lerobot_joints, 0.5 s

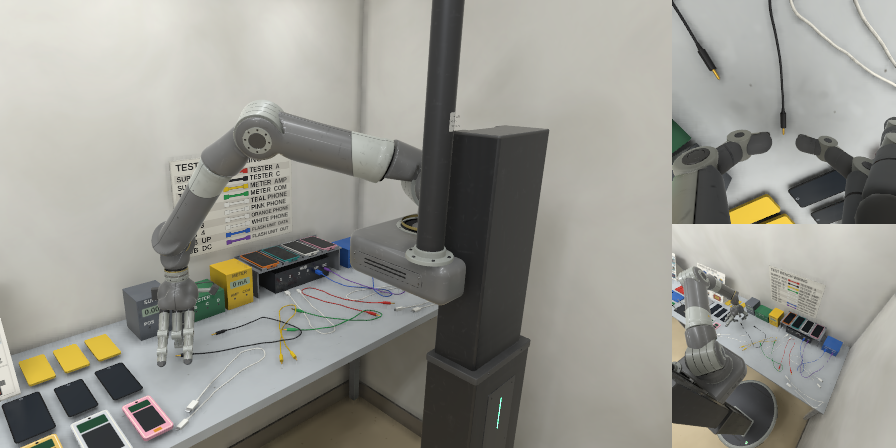R joints -54 68 -21 80 -132 -46 61, 532 406 51, -3 2 -100, -85 53 4, 28, tips 0 -27 158, 30 125 157, 0 24 160, -30 125 157. Torso joints 877. Base. Camera -559 854 721, 71 -64 -30, -67 -74 1
{"j1.pos": -54.0, "j2.pos": 67.8, "j3.pos": -21.4, "j4.pos": 80.0, "j5.pos": -132.3, "j6.pos": -46.0, "j7.pos": 60.7, "grip.pos": 18, "thumb_x.pos": 0.0, "thumb_y.pos": -26.8, "thumb_z.pos": 157.7, "index_x.pos": 30.3, "index_y.pos": 125.0, "index_z.pos": 156.6, "middle_x.pos": 0.0, "middle_y.pos": 24.4, "middle_z.pos": 160.0, "ring_x.pos": -30.3, "ring_y.pos": 124.6, "ring_z.pos": 157.1, "t1.pos": 877.1, "forward.pos": 0.0, "left.pos": 0.0, "turn_left.pos": 0.0}

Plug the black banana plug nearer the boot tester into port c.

{"j1.pos": -49.2, "j2.pos": 63.0, "j3.pos": -20.6, "j4.pos": 86.8, "j5.pos": -134.4, "j6.pos": -43.8, "j7.pos": 45.0, "grip.pos": 18, "thumb_x.pos": 0.0, "thumb_y.pos": -26.2, "thumb_z.pos": 157.8, "index_x.pos": 30.3, "index_y.pos": 125.7, "index_z.pos": 156.6, "middle_x.pos": 0.0, "middle_y.pos": 24.3, "middle_z.pos": 159.8, "ring_x.pos": -30.3, "ring_y.pos": 124.8, "ring_z.pos": 157.5, "t1.pos": 877.1, "forward.pos": 0.0, "left.pos": 0.0, "turn_left.pos": 0.0}
